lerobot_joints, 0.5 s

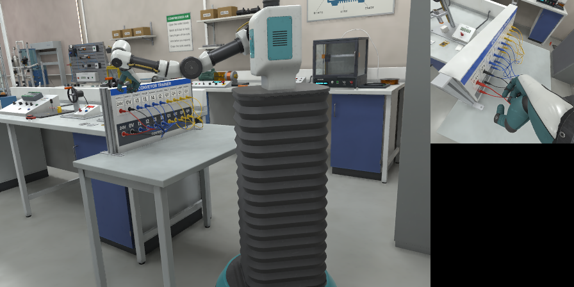R joints 62 -5 45 -35 -109 133, 634 -286 1091, 41 -7 -91, -63 -74 -23, 9, tips 18 30 106, 18 64 108, 6 44 75, -10 40 66, -21 39 60. Torso joints 432. Base. Camera 337 1447 1256, -6 -97 -25, -100 8 -6
{"j1.pos": 62.2, "j2.pos": -5.3, "j3.pos": 44.8, "j4.pos": -34.8, "j5.pos": -109.5, "j6.pos": 133.3, "grip.pos": 9, "thumb_x.pos": 17.9, "thumb_y.pos": 30.2, "thumb_z.pos": 106.1, "index_x.pos": 17.6, "index_y.pos": 63.7, "index_z.pos": 108.2, "middle_x.pos": 6.3, "middle_y.pos": 43.7, "middle_z.pos": 74.6, "ring_x.pos": -9.8, "ring_y.pos": 40.0, "ring_z.pos": 66.2, "little_x.pos": -21.0, "little_y.pos": 39.3, "little_z.pos": 59.5, "t1.pos": 431.8, "forward.pos": 0.0, "left.pos": 0.0, "turn_left.pos": 0.0}

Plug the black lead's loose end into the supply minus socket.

{"done": true}
